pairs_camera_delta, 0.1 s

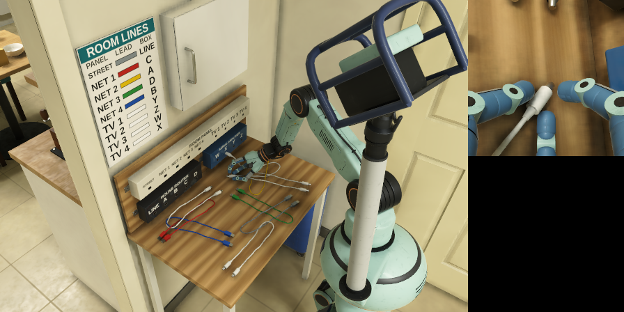R -2 78 1737, -79 50 35, -33 -84 44, 25, tips 0 -21 147, 18 10 146, -17 10 146. Base. Camera 1200, -1 -76 -64

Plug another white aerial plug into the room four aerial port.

position x=+0 y=+3 z=+3 rotation rx=+0.0 ry=+0.1 rz=+0.0 grip=+1 thumb thumb_x=+0 thumb_y=+0 thumb_z=+0 index index_x=+0 index_y=+0 index_z=+0 middle middle_x=-1 middle_y=+0 middle_z=+1 | base forward=+0 left=+0 turn_left=+0.0
